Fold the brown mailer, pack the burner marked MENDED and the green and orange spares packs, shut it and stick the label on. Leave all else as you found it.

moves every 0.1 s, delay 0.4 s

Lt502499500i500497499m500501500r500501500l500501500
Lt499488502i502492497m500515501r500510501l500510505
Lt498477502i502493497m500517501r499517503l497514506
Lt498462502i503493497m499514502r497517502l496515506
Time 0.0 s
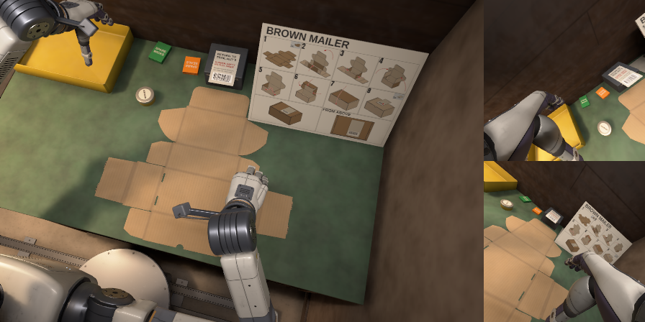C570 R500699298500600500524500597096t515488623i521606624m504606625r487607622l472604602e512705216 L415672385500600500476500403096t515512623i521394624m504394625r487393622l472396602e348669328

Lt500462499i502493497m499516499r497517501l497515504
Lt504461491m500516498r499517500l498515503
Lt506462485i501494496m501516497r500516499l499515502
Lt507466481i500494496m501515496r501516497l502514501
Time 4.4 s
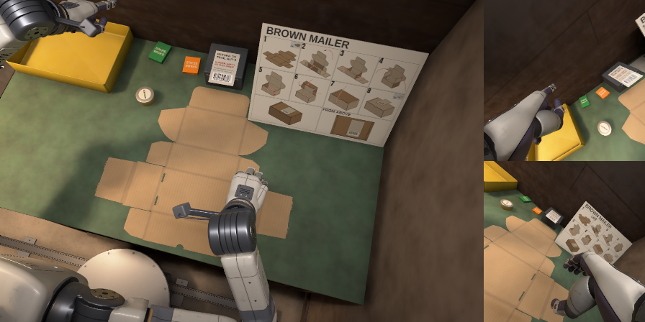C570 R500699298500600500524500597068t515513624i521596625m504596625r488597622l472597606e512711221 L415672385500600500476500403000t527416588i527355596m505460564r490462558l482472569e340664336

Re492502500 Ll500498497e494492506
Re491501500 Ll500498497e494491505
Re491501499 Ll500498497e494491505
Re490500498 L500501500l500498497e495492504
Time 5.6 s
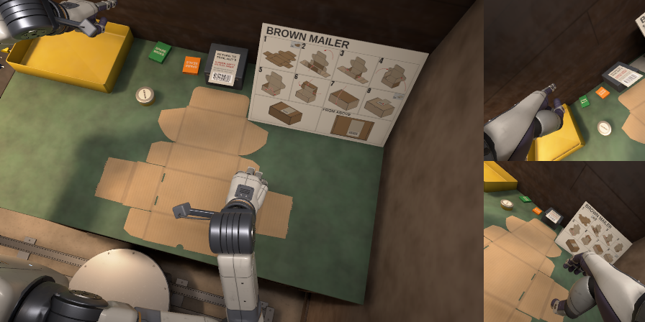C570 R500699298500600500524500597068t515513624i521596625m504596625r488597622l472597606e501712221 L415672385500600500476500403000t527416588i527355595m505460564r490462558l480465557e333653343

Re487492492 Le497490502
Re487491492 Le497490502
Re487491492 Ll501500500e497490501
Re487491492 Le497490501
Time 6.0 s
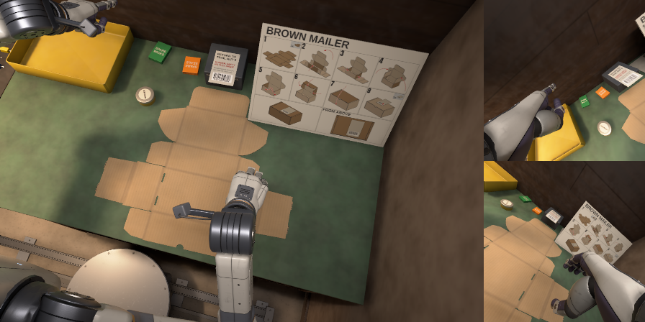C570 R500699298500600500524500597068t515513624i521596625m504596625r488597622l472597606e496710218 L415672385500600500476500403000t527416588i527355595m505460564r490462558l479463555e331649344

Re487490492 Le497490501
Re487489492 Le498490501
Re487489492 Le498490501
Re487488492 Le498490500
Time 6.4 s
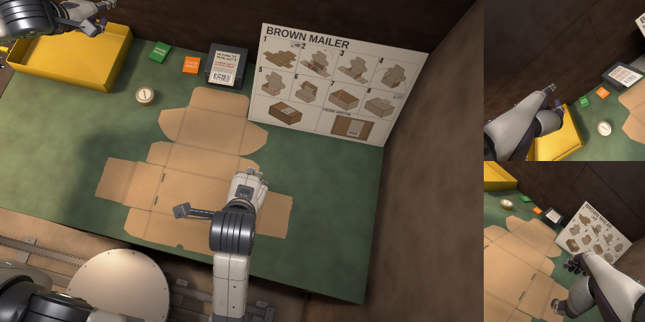C570 R500699298500600500524500597068t515513624i521596625m504596625r488597622l472597606e491706214 L415672385500600500476500403000t527416588i527355595m505460564r490462558l479462554e330645345

Re487487492 Le498490500
Re487486493 Le498490500
Re487486493 Le498489500
Re488486493 Le498489500
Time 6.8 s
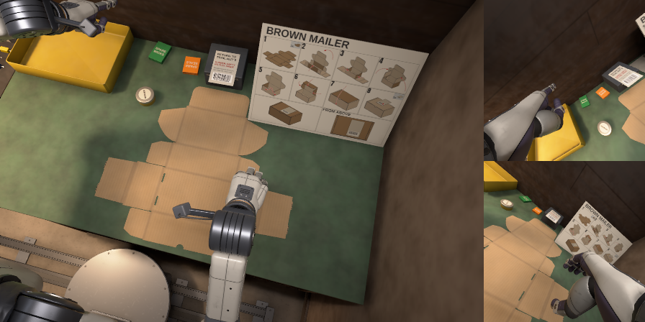C570 R500699298500600500524500597068t515513624i521596625m504596625r488597622l472597606e485701211 L415672385500600500476500403000t527416588i527355595m505460564r490462559l479462554e329640345

Re488486494 L500499500e499490500
R500499500e488485494 Le499490499
Re489486494 Le499490499
Re491488495 Le499492499
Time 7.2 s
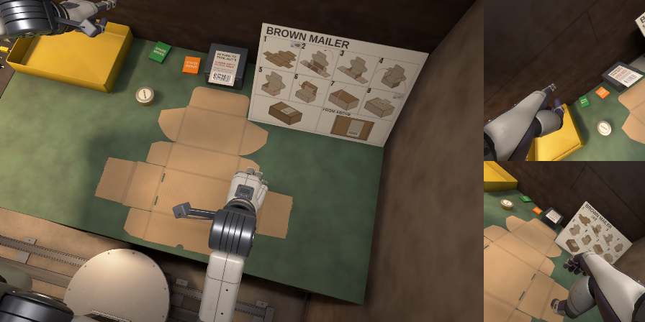C570 R500699298500600500524500597068t515513624i521596625m504596625r488597622l472597606e480695208 L415672385500600500476500403000t527416588i527355595m505460564r490462559l479462554e328636345

Re493489496 Le499493499
Re494490497 Le499493499
Re494491497 Le500493499
Re494491498 Le500494499
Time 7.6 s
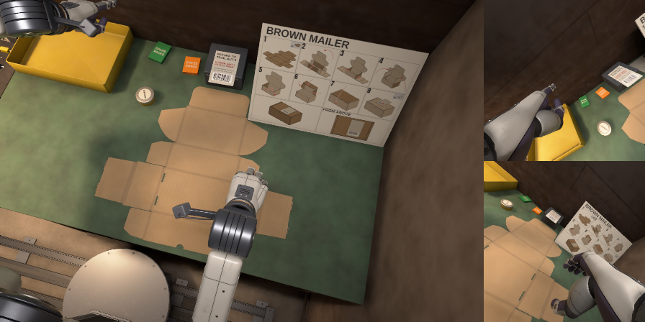C570 R500699298500600500524500597068t515513624i521596625m504596625r488597622l472597606e475689205 L415672385500600500476500403000t527416588i527355595m505460564r490462559l479462554e327632345

Re495492498 Le500495499
Re496493498 Le500495499
R500499500e496494498 Le500496499
Re497494499
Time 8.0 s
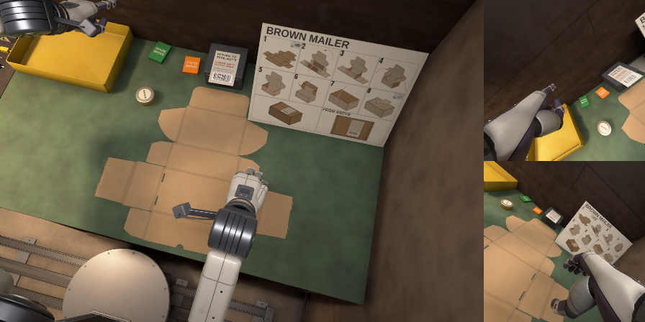C570 R500699298500600500524500597068t515513624i521596625m504596625r488597622l472597606e472685204 L415672385500600500476500403000t527416588i527355595m505460564r490462559l479462554e327629344

hold
Re498497499 L500499500e500497500
hold
hold
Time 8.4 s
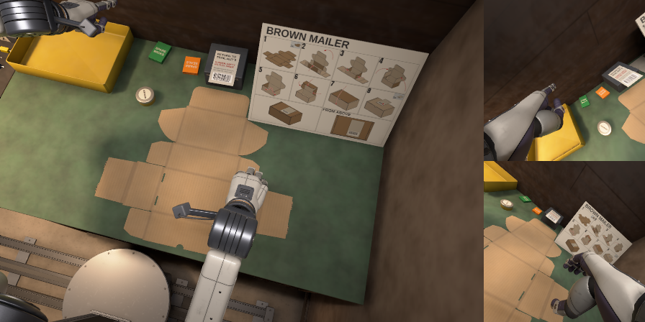C570 R500699298500600500524500597068t515513624i521596625m504596625r488597622l472597606e470682203 L415672385500600500476500403000t527416588i527355595m505460564r490462559l479462554e327627344

hold
hold
B500497500
B500488500
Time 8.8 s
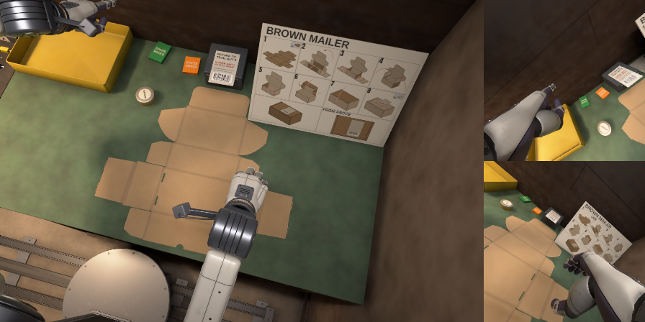C570 R500699298500600500524500597068t515513624i521596625m504596625r488597622l472597606e470680203 L415672385500600500476500403000t527416588i527355595m505460564r490462559l479462554e327626344

B500474500
B500460500
B500449501
B500443501
B500441500
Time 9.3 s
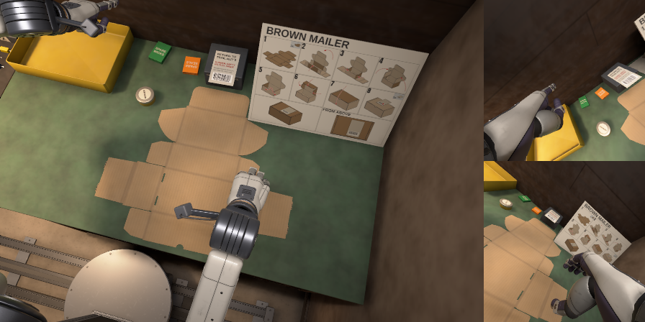C570 R502698298501600500524500597068t515513624i521596625m504596625r488597622l472597606e472680202 L417672385501600500476500403000t527416588i527355595m505460564r490462559l479462554e329626343

B501443500
B501450501
R498499501 B499461501
B499473500
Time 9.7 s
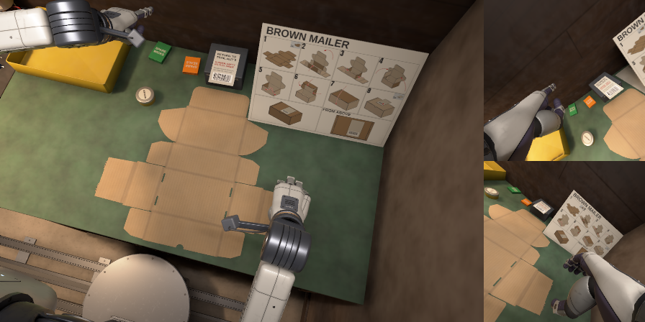C570 R526699292500600500524500597068t515513624i521596625m504596625r488597622l472597606e492680198 L441672379500600500476500403000t527416588i527355595m505460564r490462559l479462554e349626338

B501487500
hold
hold
hold
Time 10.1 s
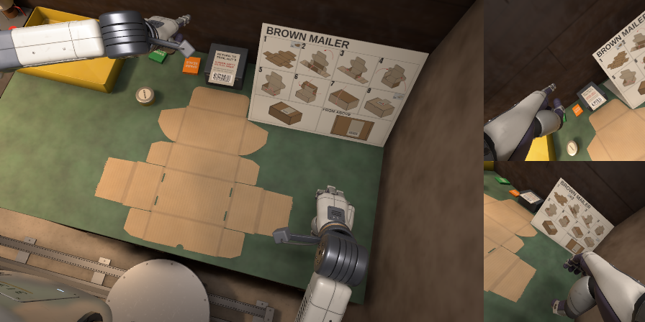C570 R546699287500600500524500597068t515513624i521596625m504596625r488597622l472597606e513680192 L461672374500600500477500403000t527416588i527355595m505460564r490462559l479462554e371626333

hold
hold
hold
hold
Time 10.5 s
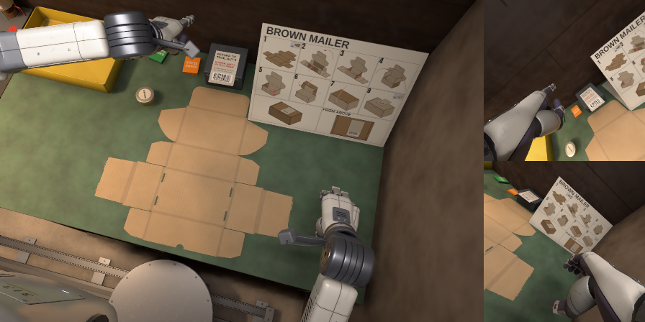C570 R546699287500600500523500597068t515513624i521596625m504596625r488597622l472597606e517680192 L461672375500600500477500403000t527416588i527355595m505460564r490462559l479462554e374626333

hold
hold
hold
R497506504500495499500 L491510495499508502500
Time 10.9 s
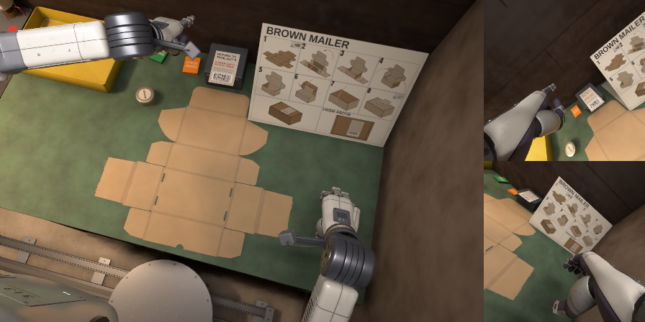C570 R547699287500600500524500597068t515513624i521596625m504596625r488597622l472597606e517680192 L462672374500600500476500403000t527416588i527355595m505460564r490462559l479462554e374626333

R493513509499490498500 L482521491497515504500
R490515513498488498500 L475527490497518505500
R488514514498488498500 L474527490497519505500
R489514513499488498500 L475526490497519505500
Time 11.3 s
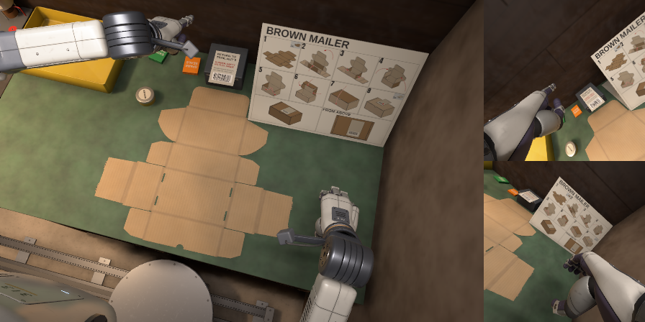C570 R547699287500600500523500597068t515513624i521596625m504596625r488597622l472597606e517680192 L461672374500600500475500403000t527416588i527355595m505460564r490462559l479462554e374626333

R491515511499488498500 L477525489496518505500
R491515511499488498500 L477525489496518505500
R491515511499488498500 L477525489497518505500e477503496
R490514512499488498500 L476525490497518505500
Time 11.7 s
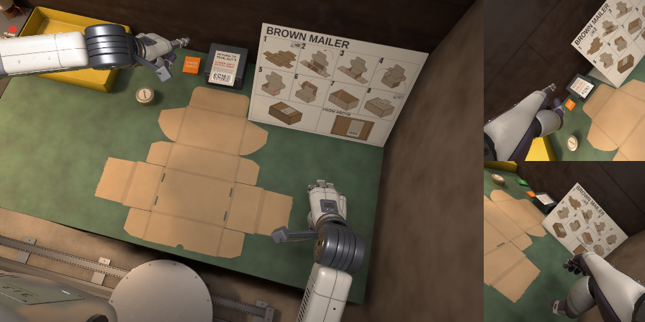C570 R542705292503600498506502600068t515513624i521596625m504596625r488597622l472597606e519680194 L451683369492600497451493413000t527416588i527355595m505460564r490462559l479462554e362630332

R490515512499488498500 L475526490496518505500
R490515512499488498500 L476526489496518504500
R490515512499488498500 L476526489497518505500
R491514512499488498500 L477525489497518505500
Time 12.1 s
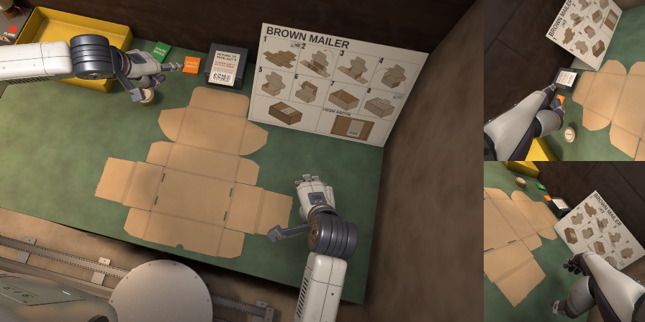C570 R539712297507600497488504599068t515513624i521596625m504596625r488597622l472597606e522679197 L441694364483598495430485430000t527416588i527355595m505460564r490462559l479462554e353632330

R491515512499488498500 L477525489496519505500
R491515512499488498500 L476525490496518505500
R490515512499488498500 L475526490497518505500
R490514511499488498500 L475526489497518505500e491503496
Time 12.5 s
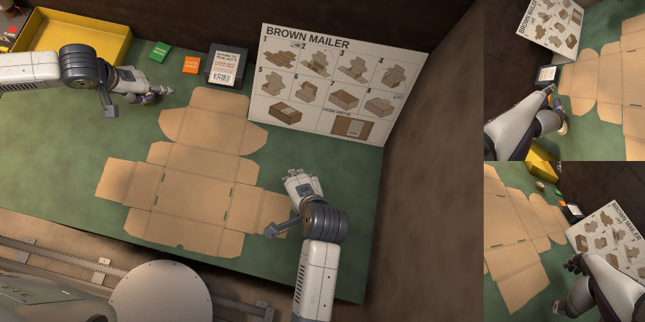C570 R534718302511599497470506595068t515513624i521596625m504596625r488597622l472597606e524679202 L430705360475597496416476452000t527416588i527355595m505460564r490462559l479462554e345635328

R490514511499488498500 L476526488497519505500
R490515512499488498500 L476525489497519505500
R490515512499488498500 L476526489497518505500
R490515512499488498500 L476526489496518505500
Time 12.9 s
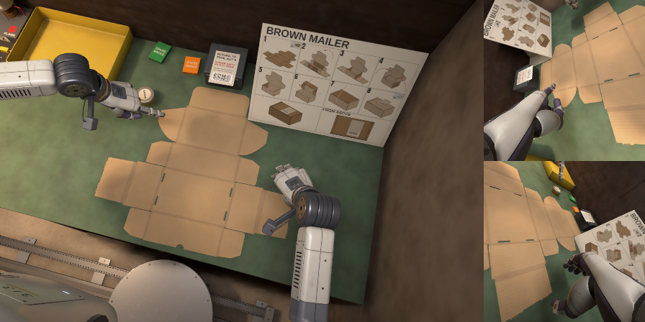C570 R531724307515599497454509588068t515513624i521596625m504596625r488597622l472597606e526679207 L420716355467594499408468477000t527416588i527355595m505460564r490462559l479462554e340637326

R491513511499489498500 L477524489497517505500
R494508507499493499500 L485515493498511503500
R498503502 L495505497
L500500500500501500500
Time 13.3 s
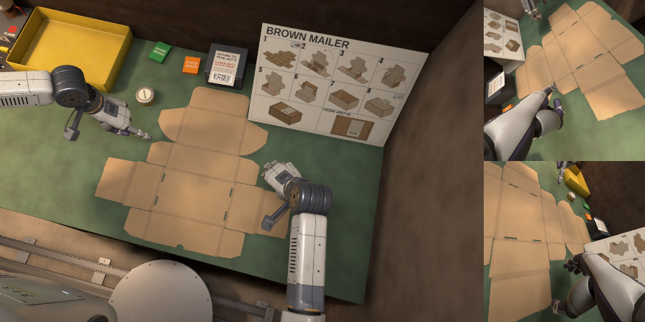C570 R526731312518598498439512579068t515513624i521596625m504596625r488597622l472597606e526680214 L409727350461592505408461504000t527416588i527355595m505460564r490462559l479462554e337640324

hold
hold
R500509498 L500509499
R499518496e492506496 L499518497
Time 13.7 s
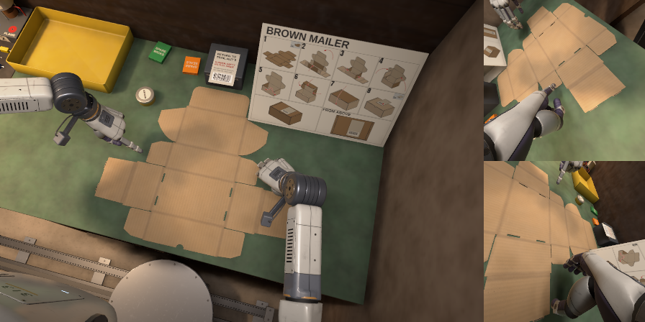C570 R524734315520598499433514573068t515513624i521596625m504596625r488597622l472597606e526680219 L404732348459591507411458517000t527416588i527355595m505460564r490462559l479462554e336642323

R499520495 L499520495
R499517496 L500517496
R500514498 L500514498
R500511500 L500511499
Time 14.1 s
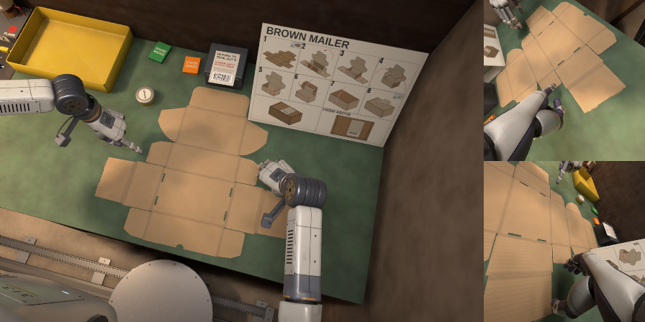C570 R524736314519598499433514573068t515513624i521596625m504596625r488597622l472597606e526681218 L404734348459591508411458517000t527416588i527355595m505460564r490462559l479462554e337642322

hold
R500503500 L500502500
Ri499501501 Li501497495
Li502496494
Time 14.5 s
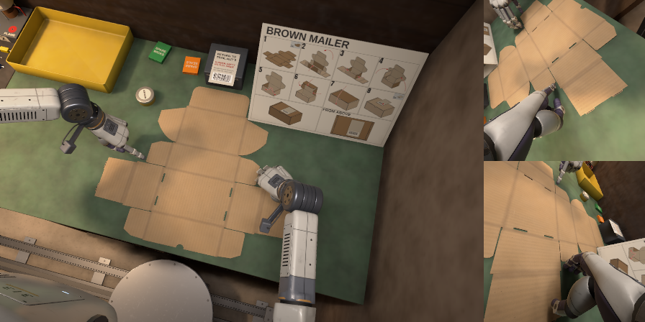C570 R524743313519598499433514573068t515513624i521596625m504596625r488597622l472597606e523683218 L404741346459591508411458517000t527416588i527355595m505460564r490462559l479462554e338646321

Ri500503500 Li502496494
Ri500504499 Li502496494
Ri500505498 Li500500499
Ri500506498 L501501502i499502503
Ri501507497 Li498505507
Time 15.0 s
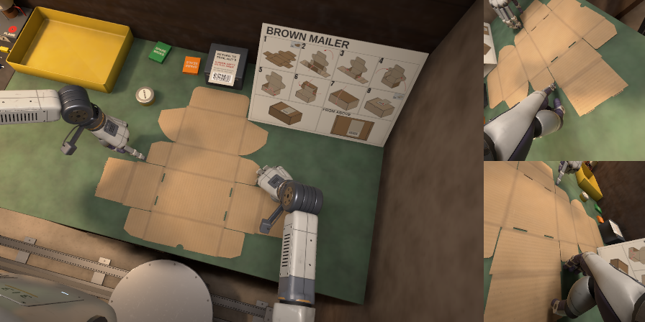C570 R524743313519598500433513573067t515513624i521594626m504596625r488597622l472597606e523683218 L404742346459591508411458517000t527416588i527354594m505460564r490462559l479462554e339647321

Li498505506
Ri501504499 Li498505506
Ri501500501
R498501497i500493503 L499501498i497507508e501497502
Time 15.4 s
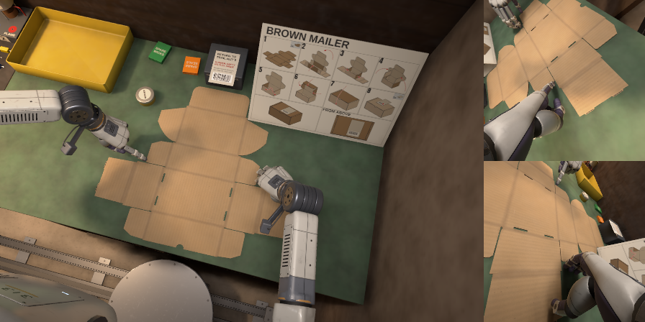C570 R524743313519598500433513573068t515513624i521596625m504596625r488597622l472597606e523683218 L404742346459591508411458517000t527416588i528352591m505460564r490462559l479462554e339647321

R495501493 L499500492i499506507
R492501487499499499500i501493503 L496499486500499501500i500506506
R489501481499497499500i501492502 L490500480500497501500i504503503
R487501478499496500500i502492501 L486501476500497501500i506499498
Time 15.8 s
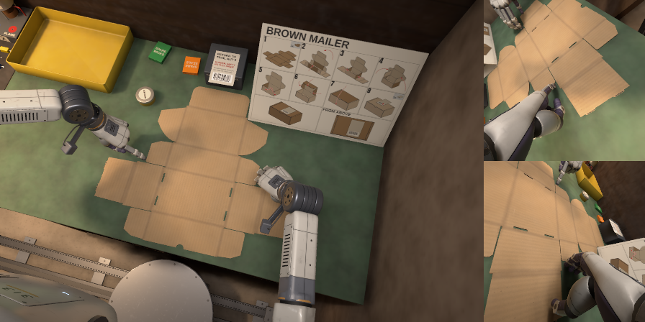C570 R524743313519598500433513573069t515513624i521600624m504596625r488597622l472597606e523683218 L404742346459591508411458517000t527416588i526356596m505460564r490462559l479462554e339647321

R487502477499495500500i503498500 L485501474500497501500i508496494
R486502477499495499500i504505498 L484501475500496501500i507494492
R485502477499495499500i503507498 L483500476500496501500i504494492
R484502478499495500500i501507497 L483500477500496501500i498496496
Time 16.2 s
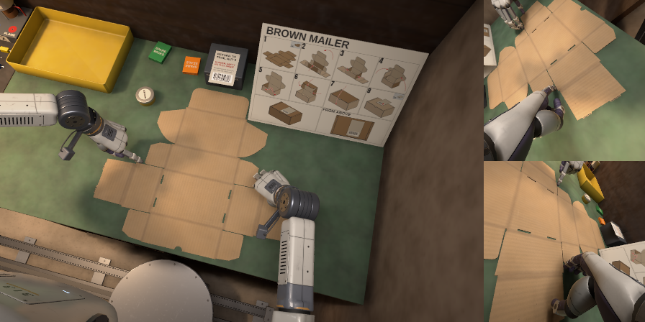C570 R521743308519598500432513572067t515513624i520595627m504596625r488597622l472597606e523682213 L403742341459591507410459515000t527416588i524360601m505460564r490462559l479462554e335646320

R483502478499495500500i499508497 L483500477500496500500i495501502
R481501479499495500500i498506498e495498483 L481500478500496500500i493505507e481495490
R480500480499495500500i497503500 L480500480500496500500i492510511
R481500483500495500500i497494503 L480501482500496500500i493511512
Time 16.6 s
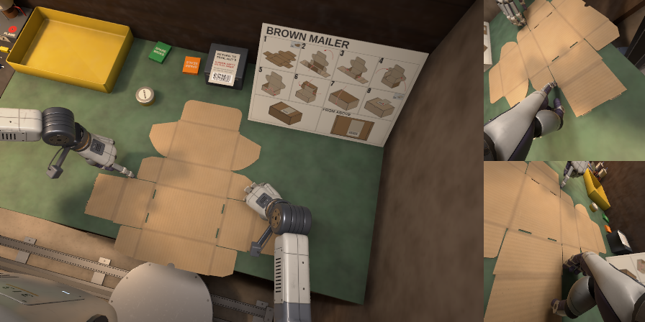C570 R516743299520598502428513568067t515513624i523595625m504596625r488597622l472597606e523681204 L396742331458591505410458510000t527416588i533354592m505460564r490462559l479462554e327646316

R482500487500494500500i499493503 L480501484499496501500i497511511
R484501490499494500500i501492503 L481502486499496502500i503509509
R485501492499495500500i504490502 L482503488500496502500i509505505
R489501494500496500500i506491501 L485503492500496502500i512501501
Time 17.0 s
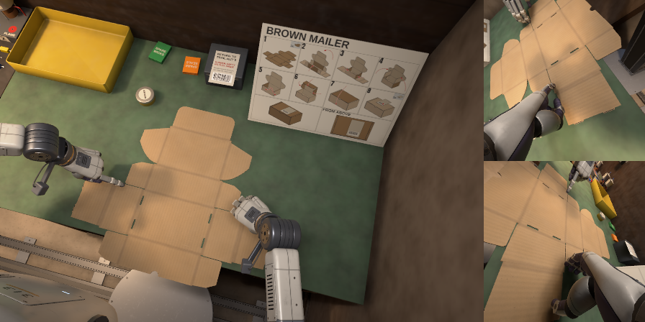C570 R508743291519598502423514563071t515513624i520602623m504596625r488597622l472597606e522679197 L389742321459591503409458505000t527416588i525355595m505460564r490462559l479462554e319644312

R494502497i507496500 L491503496i512498497
Ri506503498 Li510495494
Ri503508498 Li505494492
Ri498512497 Li496494493
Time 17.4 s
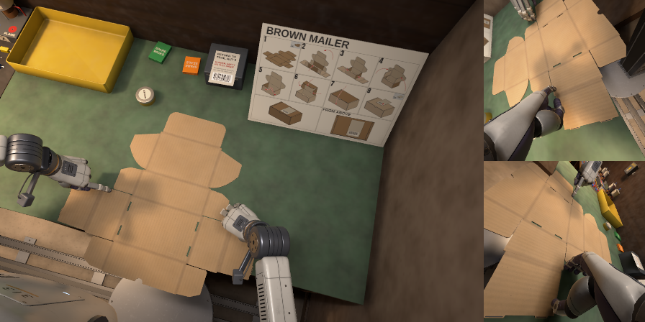C570 R501743286519598504419513556066t515513624i519594627m504596625r488597622l472597606e521678193 L382741315459591500409459499000t527416588i523360601m505460564r490462559l479462554e312643306

Ri493516496 Li488497496
Ri492513497 Li488501501
R500494500i492504499 L499494505i488503504
R500482499499502500500i495494502 L498484511500501500500i490509509
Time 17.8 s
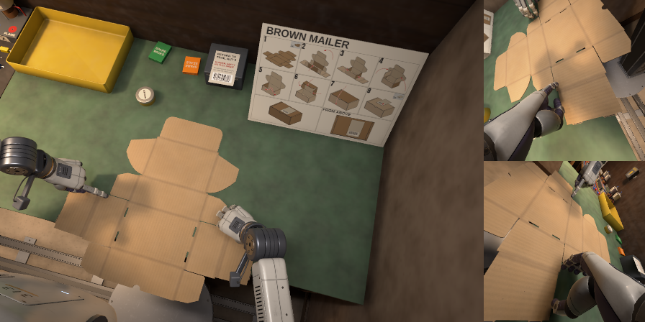C570 R500743285519598505418513555065t515513624i526590626m504596625r488597622l472597606e521678193 L379742314459591499409459497000t527416588i536355595m505460564r490462559l479462554e310642305

R494479492499505500500i501491503 L499479519500501498500i499506507
R481485481499509501500i504493502e485498476 L503482526500500494500i506502502
R470493471499512503500i505497501e472499466 L510490532500499490500i508497498
R464497465499514503500e464497460 L515497539501498486500i505497498
